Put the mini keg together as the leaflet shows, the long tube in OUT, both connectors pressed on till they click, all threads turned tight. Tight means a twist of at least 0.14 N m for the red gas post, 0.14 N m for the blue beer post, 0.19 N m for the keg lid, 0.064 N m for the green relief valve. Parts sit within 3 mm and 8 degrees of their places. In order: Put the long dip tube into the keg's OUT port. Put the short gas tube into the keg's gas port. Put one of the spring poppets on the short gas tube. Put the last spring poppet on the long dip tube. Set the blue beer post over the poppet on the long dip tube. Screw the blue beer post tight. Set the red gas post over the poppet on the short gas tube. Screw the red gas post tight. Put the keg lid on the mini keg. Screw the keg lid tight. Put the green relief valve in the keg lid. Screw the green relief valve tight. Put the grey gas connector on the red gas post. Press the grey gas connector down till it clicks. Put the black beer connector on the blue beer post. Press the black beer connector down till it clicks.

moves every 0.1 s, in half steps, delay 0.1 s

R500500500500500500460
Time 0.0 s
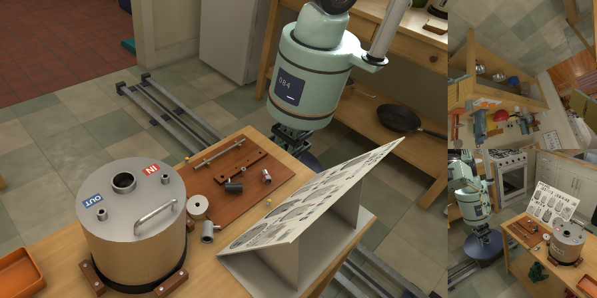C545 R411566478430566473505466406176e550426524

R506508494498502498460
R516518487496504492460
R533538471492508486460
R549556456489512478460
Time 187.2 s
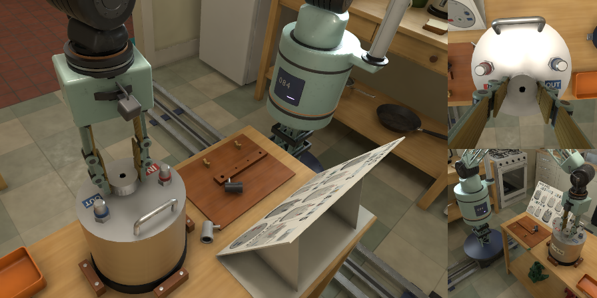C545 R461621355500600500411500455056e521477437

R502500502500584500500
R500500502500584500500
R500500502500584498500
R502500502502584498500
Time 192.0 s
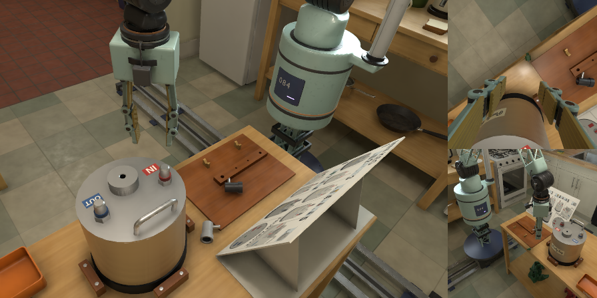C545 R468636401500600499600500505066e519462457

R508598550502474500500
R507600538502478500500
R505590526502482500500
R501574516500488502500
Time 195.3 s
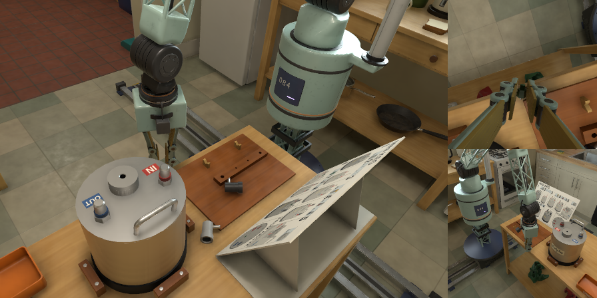C545 R470674412500600501596500528017e504482446

R502484498
R514472496500492500500
R542468491500474500500
R560478486500464500500
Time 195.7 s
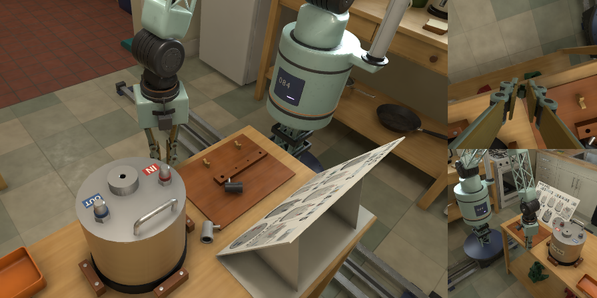C545 R472670412500600500595500532017e506479447

R558500486500472500500
R540520489502482498500
R518524495
R504516498
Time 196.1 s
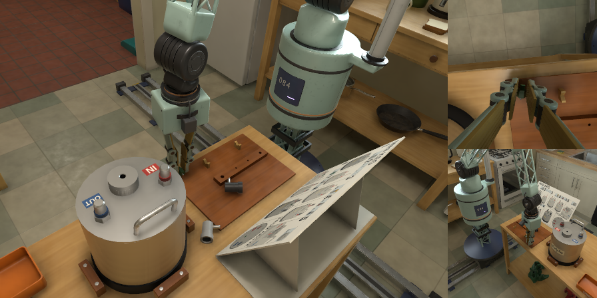C545 R483671409499600501587500550017e513478442

R498508500
hold
hold
R500502500500500500510
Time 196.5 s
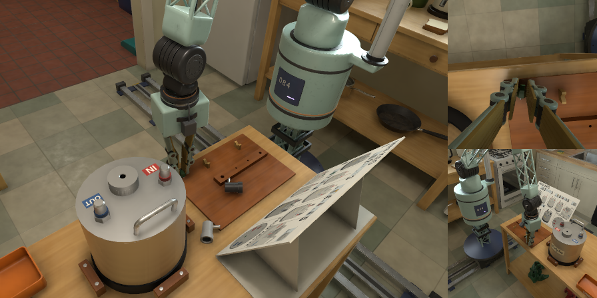C545 R483672409500600501587500549017e512479442

hold
hold
hold
R500496500
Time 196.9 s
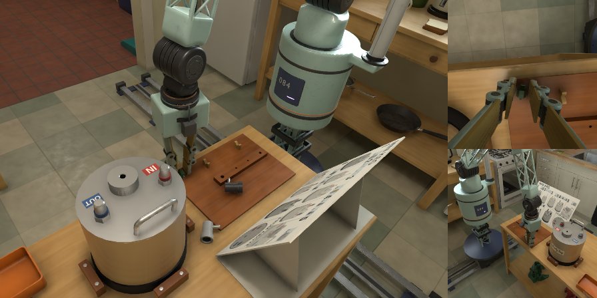C545 R483673409500600501587500550027e512479442

R500476498
R502450496500500502500
R508454486502500502500
R513480476504500502500
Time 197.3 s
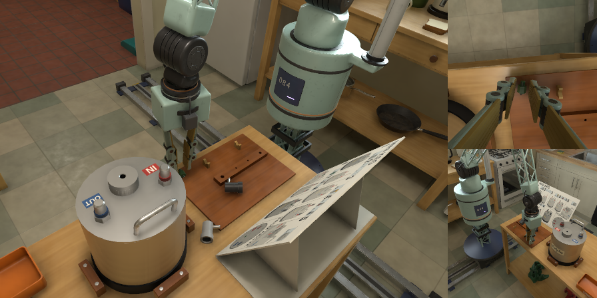C545 R484665408499600500587501550027e516473445

R511500480
R506502492504500500500
hold
R500502500500500500500
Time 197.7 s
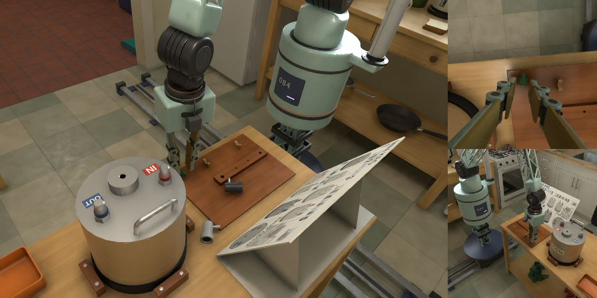C545 R485665405498600503587500550027e519474442

hold
R500500500500500500507
hold
hold
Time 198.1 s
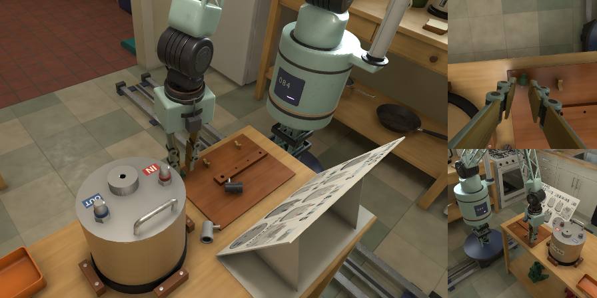C545 R485665405498600503587500549028e519474443

hold
hold
R500512500
R502526500
R502534500500502500500
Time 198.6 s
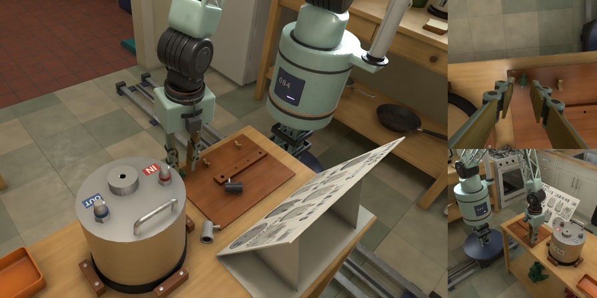C545 R485666405498600503587500549034e518476441

R502532500
R500522500
R500510500
hold
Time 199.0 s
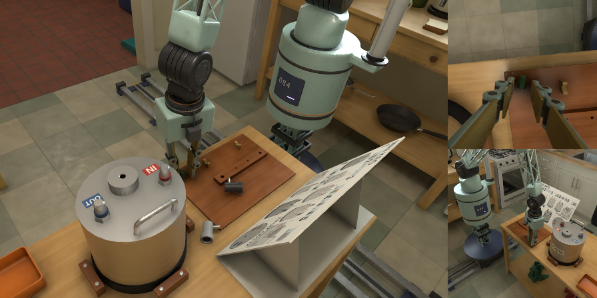C545 R485672405499600504587499549034e516479439

hold
R500500500500500500466
R500500500
hold
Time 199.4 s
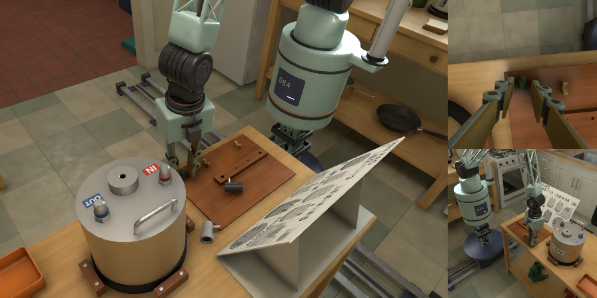C545 R485672405498600503587500549033e516479439

hold
hold
hold
hold
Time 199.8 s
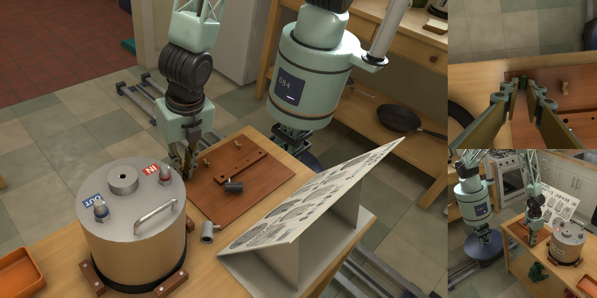C545 R485672405498600503587500549017e516479439

R500486502
R500470504
R502440510498506494500
R500416514495512484500
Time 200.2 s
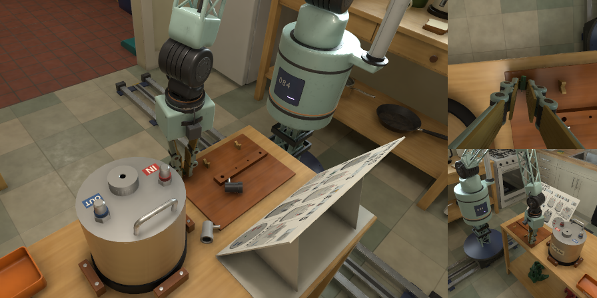C545 R485668406498600503588500548017e518474443

R496400508489516476500
R492402494483518469500
R489414484477516463500
R485424476469516461500
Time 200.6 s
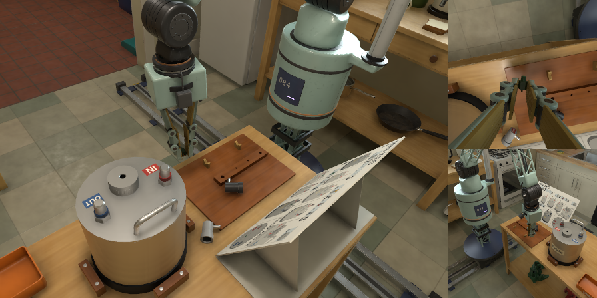C545 R485648407514599493592490538017e516463459

R481432467461516461500
R481436463453518461500
R479442459447518462500
R475448457443520466500
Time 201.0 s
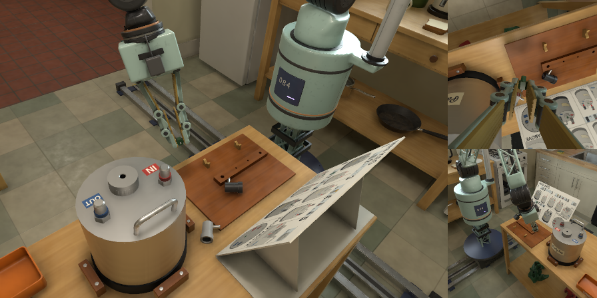C545 R482635401534589471591476533017e507463468

R475454457441522470500
R473458455441524474500
R472458451439526480500
R472458447438528488500
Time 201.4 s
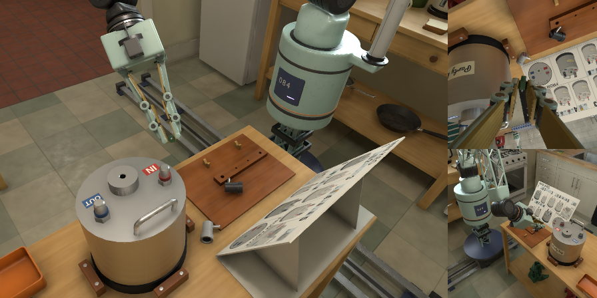C545 R477623390542559431590469530017e490472478

R468460441440532496500
R462462435444534504500
R458464425446534512500
R455470417451534520500
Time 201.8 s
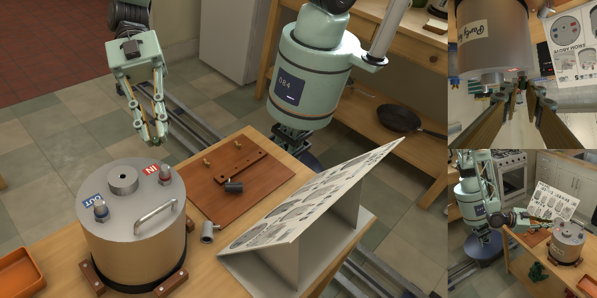C545 R471616379528530409595478522017e484480476

R455482417459534523500
R464502431469528521500
R474516451480520515500
R487522476
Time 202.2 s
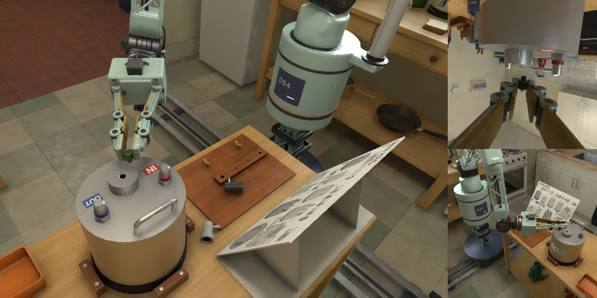C545 R462612361505504400600498504017e481495460

R496518492496506502500
hold
R500504500
hold
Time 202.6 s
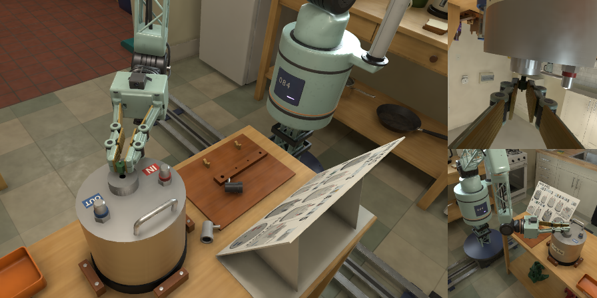C545 R461615359501501400600500501017e480498458

hold
R500506500502498500500
R500514502
R500518502502500498500
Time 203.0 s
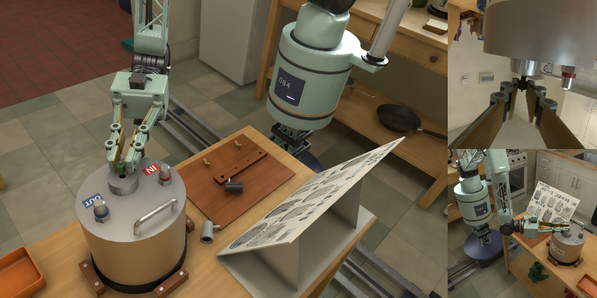C545 R461615359501502400600500501017e480498458

R500516500
hold
R502506500
hold
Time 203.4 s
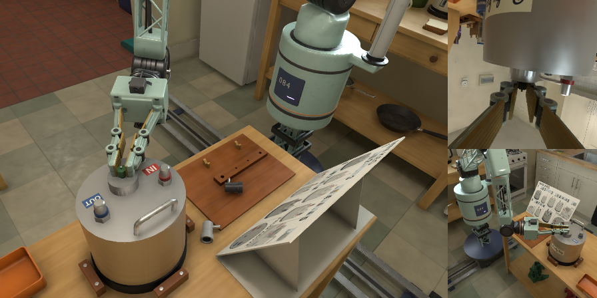C545 R461618359501502400600499501017e479500457

hold
R500502500500500500510
hold
hold
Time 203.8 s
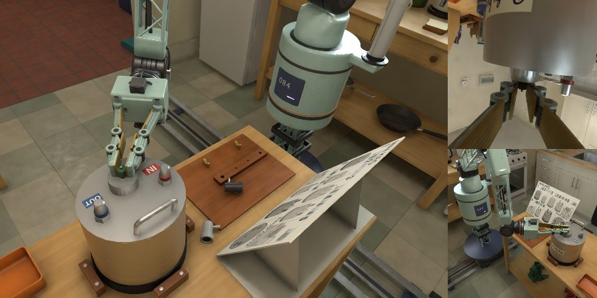C545 R461619359501503400600500501024e479501457

hold
R500494506
R499482516
R501474524500494510500
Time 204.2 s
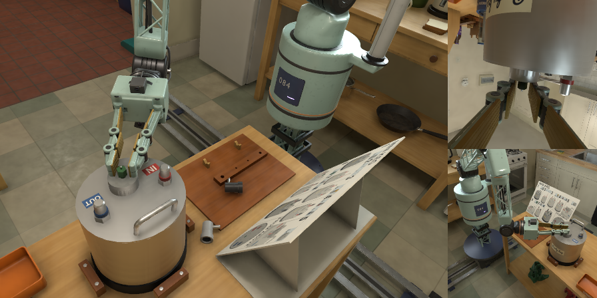C545 R461618360501503400600499501027e479500457

R501472526501484530500
R499476522501476544500
R499478516500472552500
R502484510498470556500
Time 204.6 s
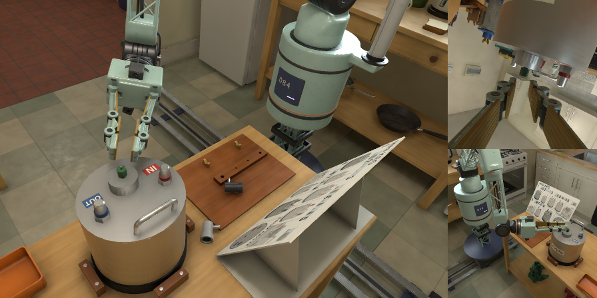C545 R461612366514505401595528515027e478494466

R502486508498470558500
R500486506496472556500
R502486504496470554500
R500490502496470554500
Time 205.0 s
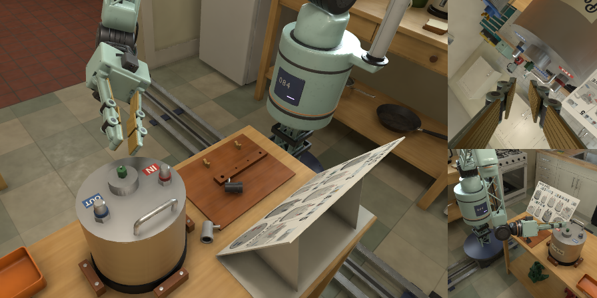C545 R461609367532512406570564532027e477492471

R500490502494470556500
R500488500494470554500
R500490498494470554500
R500492498494470554500
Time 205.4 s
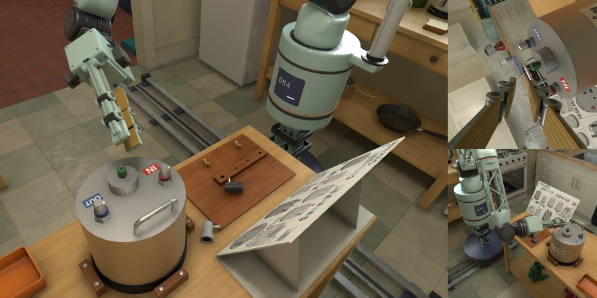C545 R461607367545523414530587540027e479488472

R502492496492468552500
R502492494492466552500
R500494494492466552500
R500494494492466550500
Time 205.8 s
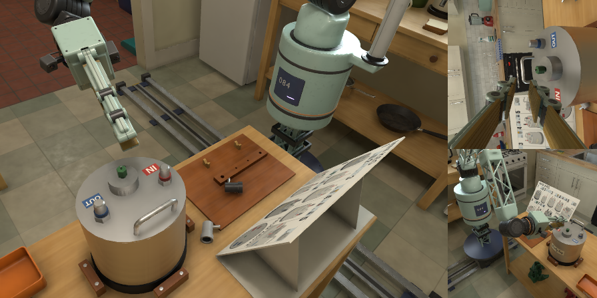C545 R461605366553536423490593537027e482486471

R500496494492466550500
R500496494492464550500
R502494494492462550500
R500496492494462548500
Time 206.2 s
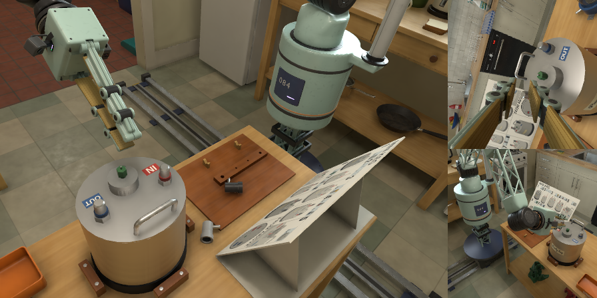C545 R461604365556554437444581519027e488481467

R500498492495460546500
R500500492495458546500
R500500492495458546500
R500498490495456544500
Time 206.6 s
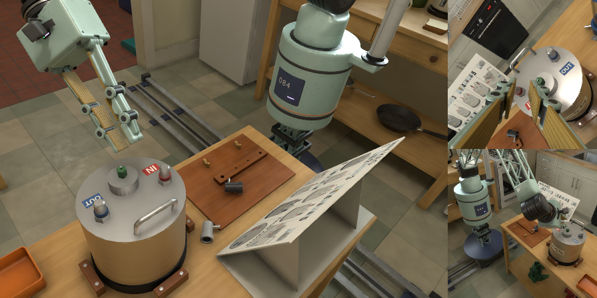C545 R461604363553570451418557493027e495478463

R500498492495454542500
R500500492497454542500
R500500490497454542500
R500502490499452540500
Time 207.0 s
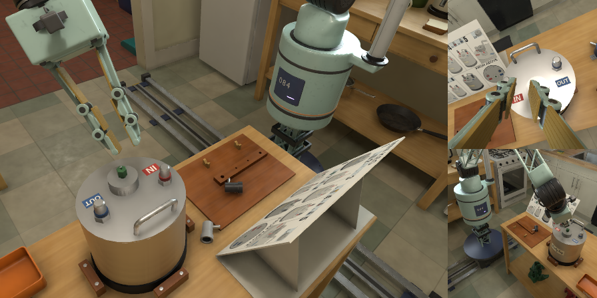C545 R461604362544583465413530461027e502475458

R500502490499450538500
R502500490501450536500
R500502490501448536500
R498504488503448536500
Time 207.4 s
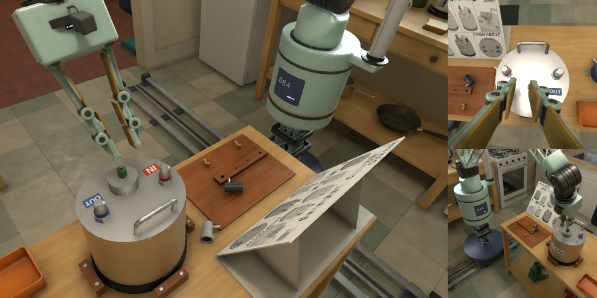C545 R461604360531593478429508430027e509473452

R500506488503446534500
R502508488505446532500
R500510490507446530500
R500512488509446528500
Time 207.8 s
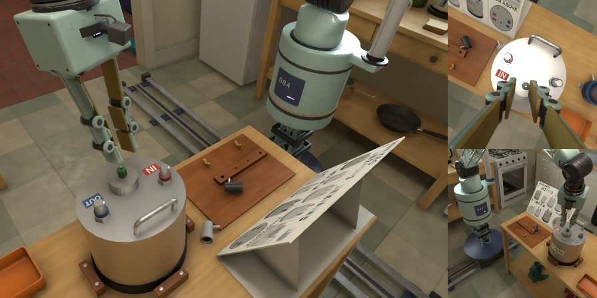C545 R461606357515598490463497407027e517472446

R500512490509444526500
R502524490509452522500
R502538494507468516500
R500544496504482510500
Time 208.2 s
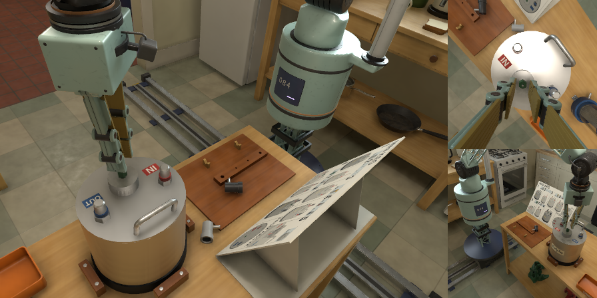C545 R461610355502600499497499400027e522473440

R500534500502494504500
R502516502
R500506500
hold
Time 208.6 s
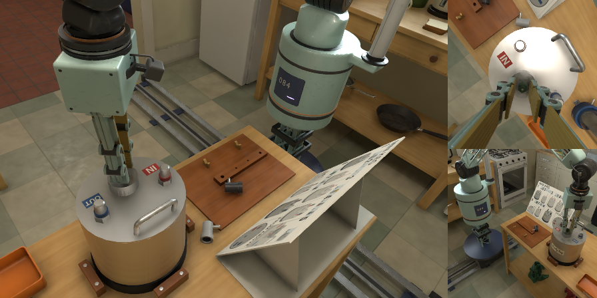C545 R461615355500600500499500400027e522475438

hold
hold
R500500500500500500485
hold
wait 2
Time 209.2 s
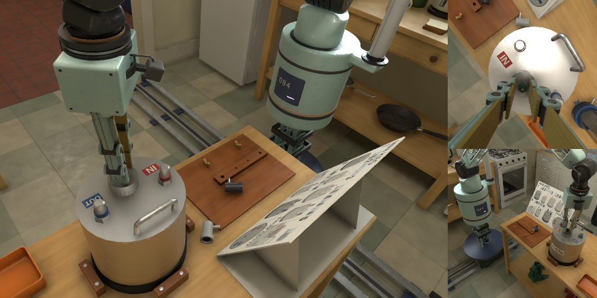C545 R461615355500600500499500400016e522475439

hold
hold
R500500500500518500500
R500500500500550500500
R500500500500574500500
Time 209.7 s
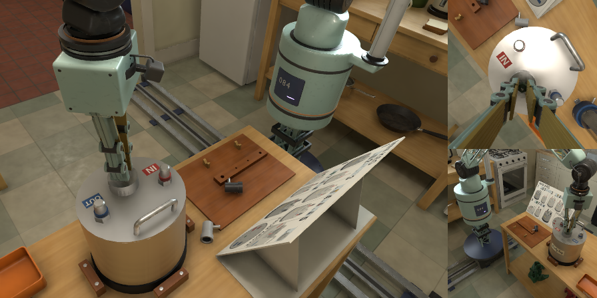C545 R461615355500600500489500401015e522475438

R500500500500580500500
R500500500500580500500
R500500500500580500500
R500500500500582500500
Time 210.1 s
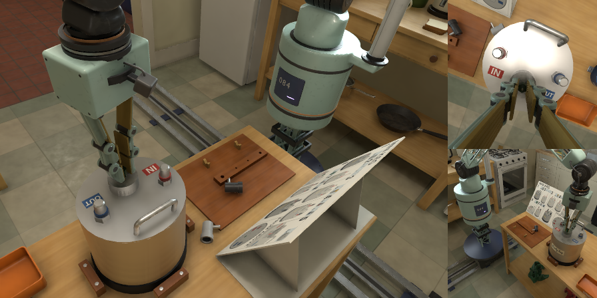C545 R461615355500600500435500424015e522475438

R500500500500582500500
R500500498500580500500
R500500498500580500500
R500500498500580500500
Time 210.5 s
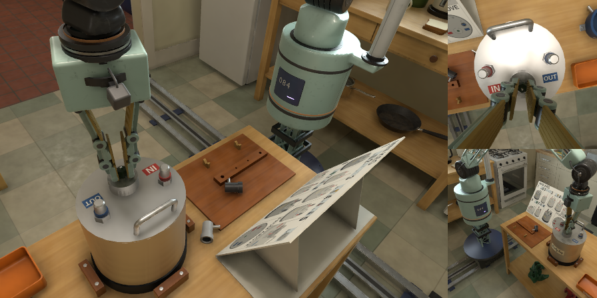C545 R461615355500600500405500468015e522475438

R500500500500580500500
R500500498500582500500
R500500498500582500500
R500500498500580500500
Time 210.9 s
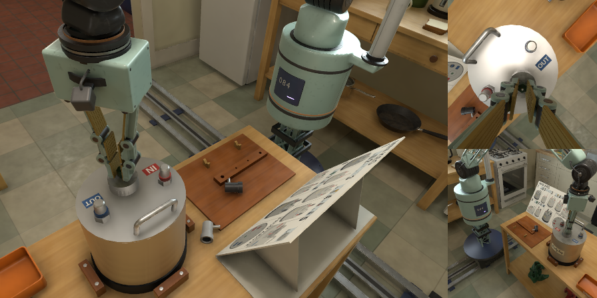C545 R461615355500600500406500535015e522475438

R500500498500580500500
R500500498500582500500
R500500498500582500500
R500500498500580500500
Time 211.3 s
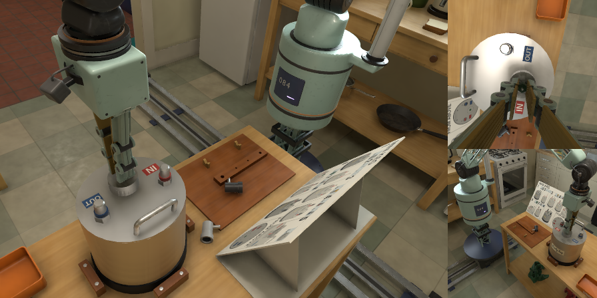C545 R461615355500600500437500578015e522475438

R500500498500580500500
R500500498500580500500
R500500500500580500500
R500500500500582500500
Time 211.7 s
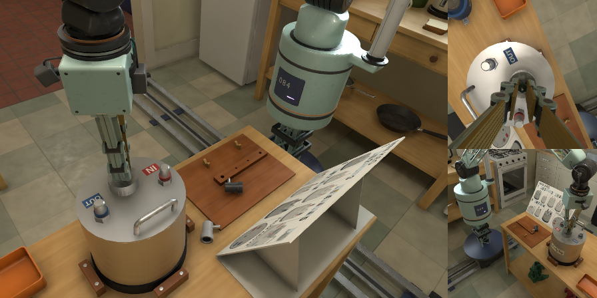C545 R461615355500600500500500600015e522475438

R500500500500582500500
R500500498500580500500
R500500500500580500500
R500500500500580500500
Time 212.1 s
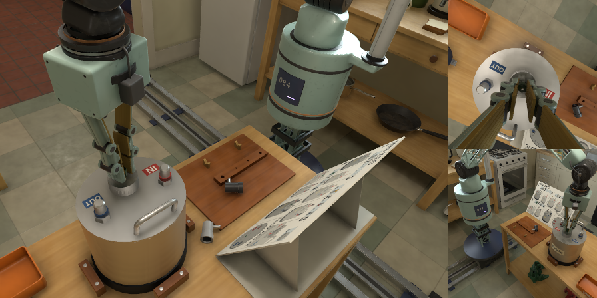C545 R461616355500600500558500582015e522475439

R500500500500580500500
R500500500500582500500
R500500500500582500500
R500500500500580500500
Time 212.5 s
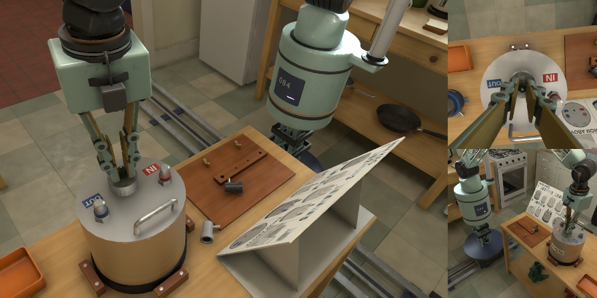C545 R461616355500600500594500534015e522475439

R500500500500580500500
R500500500500582500500
R500500500500580500500
R500500500500556500500
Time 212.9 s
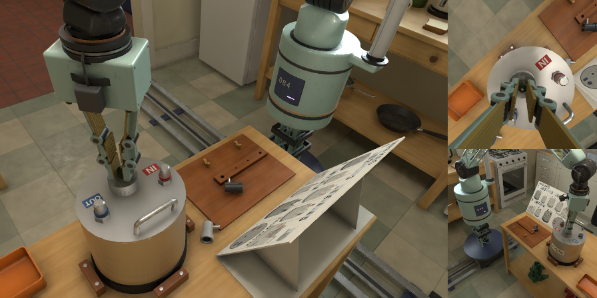C545 R461616355500600500596500474015e522475439

R500500500500524500500
hold
hold
R500500500500500500511
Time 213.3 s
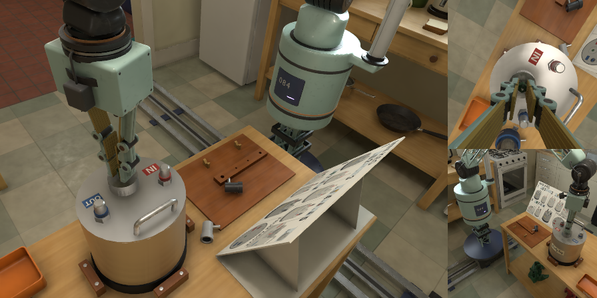C545 R461616355500600500590500457015e522475439

hold
hold
hold
R500500500500490500500
